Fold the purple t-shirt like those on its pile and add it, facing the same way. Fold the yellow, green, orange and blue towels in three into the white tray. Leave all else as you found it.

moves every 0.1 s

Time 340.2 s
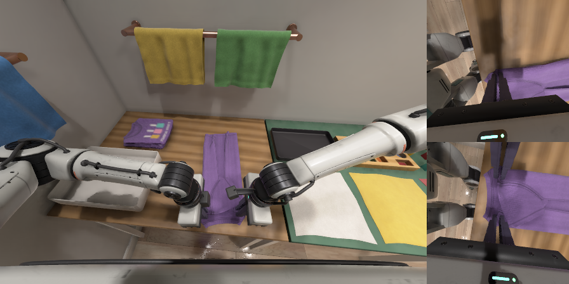C550 R519639285483599501505499600008e595536293 L489639283517598498505501600007e403565291 E500550

R501503503 L499503503
R501503503
L499503503
R500503503
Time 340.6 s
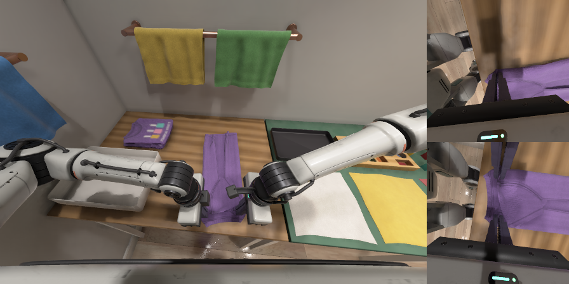C550 R519639285483598502505499600004e596535293 L489639283517598498505501600005e403565291 E500550

hold
R501503502 L499502502
L499503502
hold
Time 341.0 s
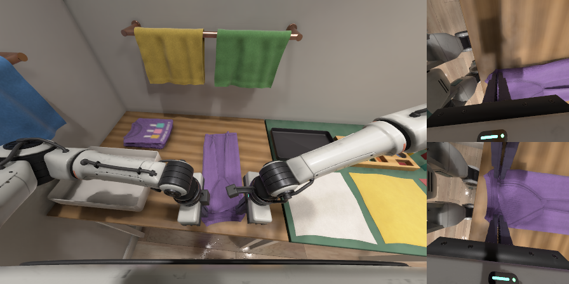C550 R519639286483598502505499600004e596535293 L489639284517598498505501600005e403565291 E500550

hold
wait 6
R501496504 L500495504
R501488507 L500487507500499500500
R500483508501500500500 L500483508501499500500
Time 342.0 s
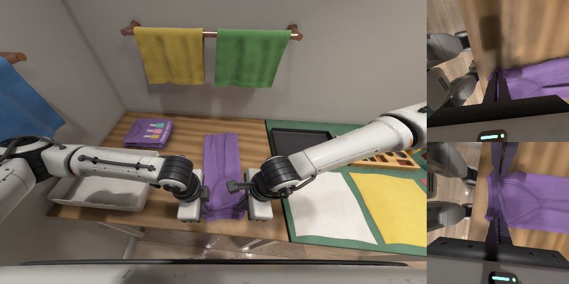C551 R519635287483598502505499600003e596533292 L489635285518598499504501600005e402563291 E500550

R500482508 L500482509
R500482510501501500500 L500482510
R501482512 L500482512
R501482513501500500500 L500482514501499501500
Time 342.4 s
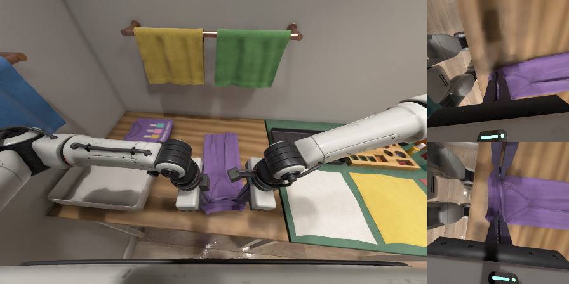C551 R520627292483598504505497600003e598528290 L489627290517598500504500600005e402559293 E500550

R500483515 L501482515
R501484517e500486497 L501483517501500500500
R501484519501500499500 L501484520
R500484520 L500485521501500500500
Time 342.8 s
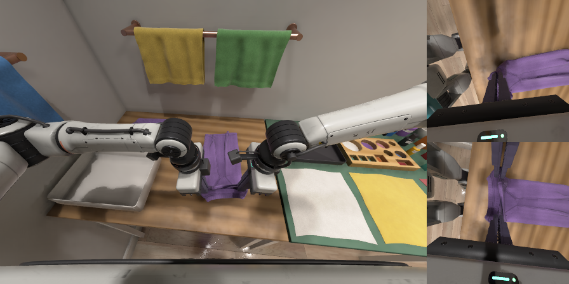C551 R520620300483598505505496600003e599522289 L490619299517599501504498600005e403554294 E500550

R501485521501500500500 L500485522
R502486523 L501486523501500500500
R501487524501501500500 L501487525
R501489525 L501489526502499500500
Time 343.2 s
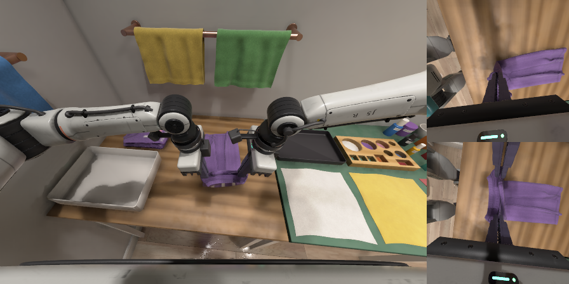C551 R520613310483598506506495600003e599520288 L490613309517598503503497600005e404550296 E500550

R501491526502500500500 L501491526
R501493527 L500492528
R501493528 L500493529501500500500
R501495528502500499500e493498504 L501496529502500499500e505493503
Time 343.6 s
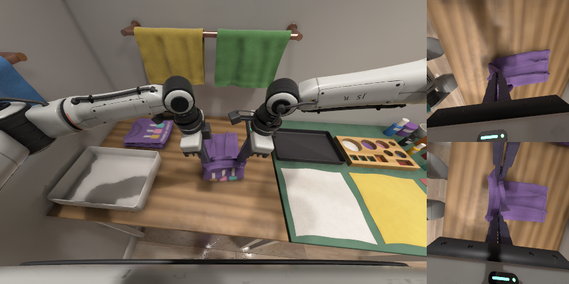C551 R521610322483598508506493600003e598520289 L490609322517598504503495600005e406548297 E500550

R501498528e492499505 L501498529
R501500528e493502505 L501500529502500500500
R502502528501501500500e494506505 L501502529
R502503528502501500500e493505505 L500503529
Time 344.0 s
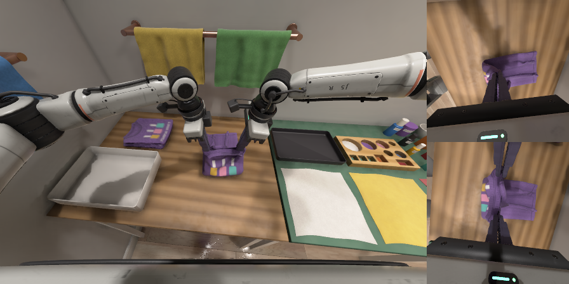C551 R522610335484598509507492599003e594521291 L491610335517598506503494600005e410546299 E500550

R501503528e491505506 L501503528502499500500
R501505527e490508507 L501505527
R501507526502500500500e489507507 L500508527502500500500
R501510525 L500511526
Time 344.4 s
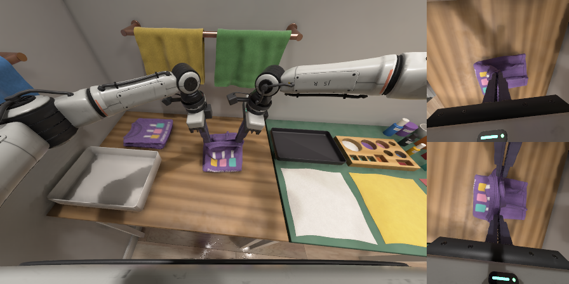C551 R522613347484598511506490599003e590524294 L491612347517598507503492600005e415547301 E500550

R501512524502500500500 L501512524
R501513522 L501513522502499500500
R501513521502500500500 L500514521
R501514519 L500515520502500500500
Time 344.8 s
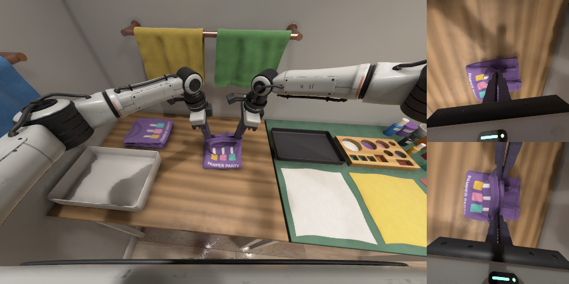C551 R522619357484598513506488599003e585529297 L491619357517598509502491600005e422549302 E500550

R501516518502501500500 L500516518
R501517516 L500517516
R501517513 L501517514502499500500
R501516511502500500500 L501517512
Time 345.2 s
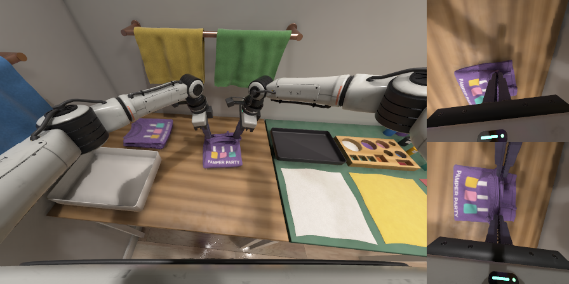C551 R523626363484598514507487599003e580535299 L492626363518598511502489599005e428553302 E500550

R500517510 L500518510502500500500
R501518509501500499500 L500517509
R500516508 L499517507
R500509504501500500500 L500510504
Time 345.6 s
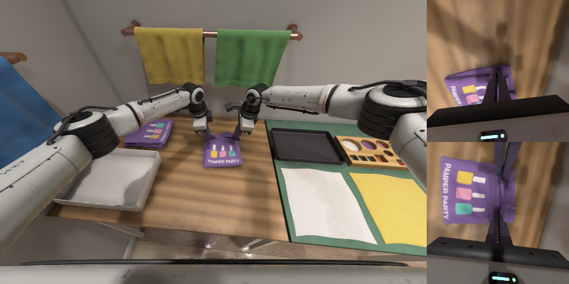C551 R523634367484598515507486599003e576540300 L492634367518598512502488599005e432556301 E500550

R500503501
hold
hold
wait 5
R500500500500500500540 L500501500500500500540
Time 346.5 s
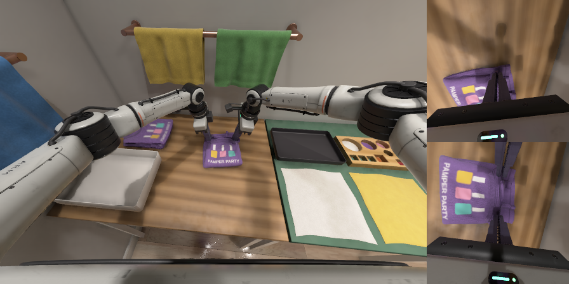C551 R523634367484597516507485599003e576541300 L492634367518598512502487599005e433557301 E500550

R500500500500500500540 L500501500500500500540
R500500500500500500540 L499500500500500500540
R500500500500500500540 L499500500500500500540
R500500500500500500540 L500500500500500500540
